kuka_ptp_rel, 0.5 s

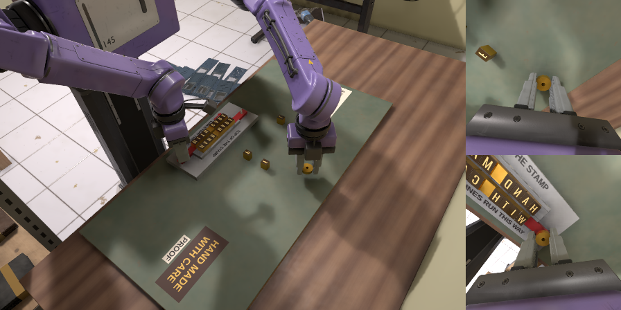R joints 127 27 42 125 -58 -58 -145, 379 -110 54, 0 0 -100, 85 -53 0, 24. L joints 95 -6 49 34 -26 -86 7, 643 36 45, 1 0 -100, 78 63 1, 25. Torso joints 712. Camera 871 -423 687, -46 46 -76, 76 64 -8

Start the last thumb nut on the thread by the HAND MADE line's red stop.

R: PTP_REL {A1 -0.40, A2 0.36, A3 0.32, A4 -0.02, A5 -0.28, A6 -0.46, A7 0.28}
R: GRIP(13.4)
L: PTP_REL {A1 22.73, A2 11.81, A3 -9.15, A4 45.83, A5 -3.53, A6 21.45, A7 42.77}
L: GRIP(13.9)
